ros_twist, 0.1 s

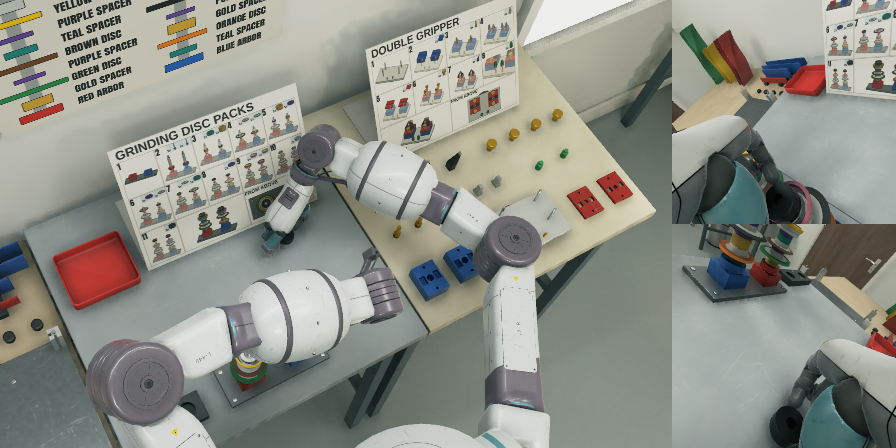R 811 -170 3, 0 1 -100, -34 94 1, 28, tips 24 24 133, 24 92 135, 8 54 92. L 555 -56 150, 0 0 -100, -50 -86 0, 27, tips 24 -26 133, 25 -91 135, 9 -55 93. Base. Camera 86 334 1676, 36 -33 -87, -50 -86 11

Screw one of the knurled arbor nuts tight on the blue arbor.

right_twist: {linear: {x: 0.000, y: 0.000, z: 0.000}, angular: {x: 0.00, y: 0.00, z: 0.00}}
right_gripper: {position: 0.028}
right_thumb: {thumb_x: 0.000, thumb_y: 0.000, thumb_z: 0.000}
right_index: {index_x: 0.000, index_y: 0.000, index_z: 0.000}
right_middle: {middle_x: 0.000, middle_y: 0.000, middle_z: 0.000}
left_twist: {linear: {x: 0.000, y: 0.000, z: 0.000}, angular: {x: 0.00, y: 0.00, z: 0.00}}
left_gripper: {position: 0.020}
left_thumb: {thumb_x: 0.000, thumb_y: -0.011, thumb_z: 0.000}
left_index: {index_x: 0.000, index_y: 0.009, index_z: 0.000}
left_middle: {middle_x: 0.000, middle_y: 0.000, middle_z: 0.000}
cmd_vel: {linear: {x: 0.000, y: 0.000}, angular: {z: 0.00}}
